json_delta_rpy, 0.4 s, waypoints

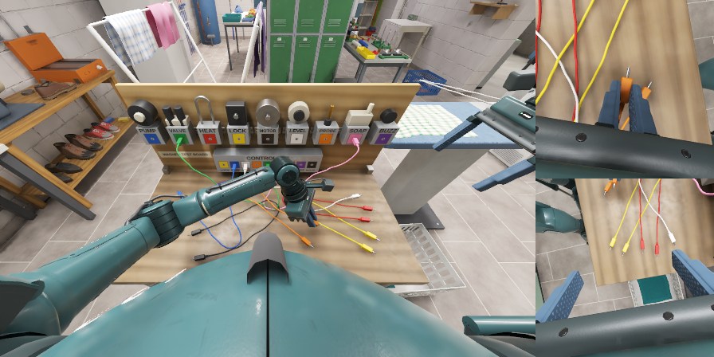R 377 -400 316, -3 44 -90, 100 1 -2, 110. L 371 -136 78, -18 -46 -87, -93 38 -1, 12. Base. Head 0 49. Camera 107 0 575, 66 0 -75, 0 -100 0

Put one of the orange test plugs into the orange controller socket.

{"left": {"position": {"x": 49.2, "y": 53.2, "z": 23.8}, "rotation": {"roll": -0.3, "pitch": 0.4, "yaw": 27.3}, "grip": 0.00}}
